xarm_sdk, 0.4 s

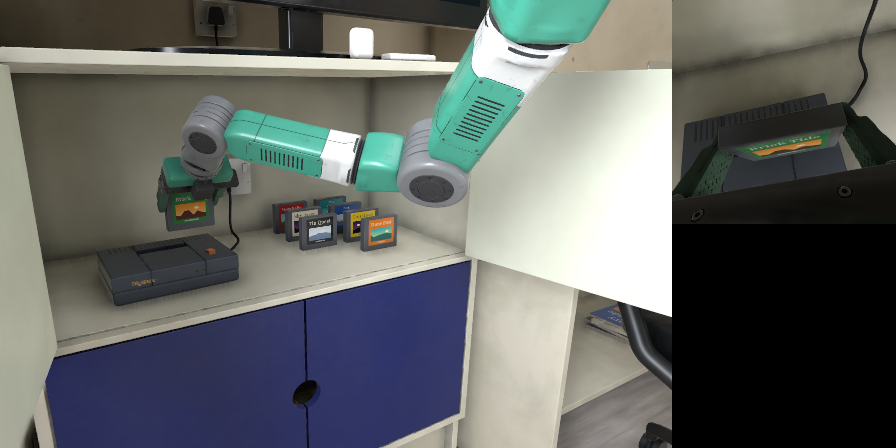R 639 192 735, 74 3 -67, 4 -100 0, 89. Base. Camera -284 405 941, 83 -49 -27, -51 -86 0
arm.set_servo_cartesian([638.9, 191.8, 734.7, 179.7, -47.8, 2.6])
arm.set_gripper_position(690)
base.move(0.0, 0.0, 0.0)

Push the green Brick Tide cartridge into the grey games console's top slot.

arm.set_servo_cartesian([657.8, 244.5, 726.7, 180.2, -48.1, 2.8])
arm.set_gripper_position(614)
base.move(-0.1, 0.0, 0.0)
